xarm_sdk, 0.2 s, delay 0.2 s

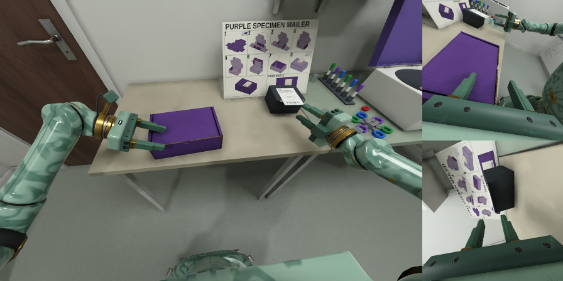R 551 -380 87, 96 27 -11, -11 1 -99, 35. L 490 109 92, 0 -89 -46, -99 -7 13, 70. Base. Head -7 52. Camera 207 -9 420, 61 -7 -79, -12 -99 0
right.set_servo_cartesian([550.7, -379.6, 87.1, -96.2, 2.1, -74.7])
right.set_gripper_position(274)
left.set_servo_cartesian([490.1, 108.9, 92.1, 164.2, -61.7, -72.1])
left.set_gripper_position(542)
base.move(0.0, 0.0, 0.0)
head.move(-6.9, 52.0)

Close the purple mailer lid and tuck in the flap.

right.set_servo_cartesian([584.8, -383.5, 80.6, -96.2, 2.1, -74.6])
left.set_servo_cartesian([504.9, 118.9, 115.6, 169.5, -57.7, -76.6])
left.set_gripper_position(249)
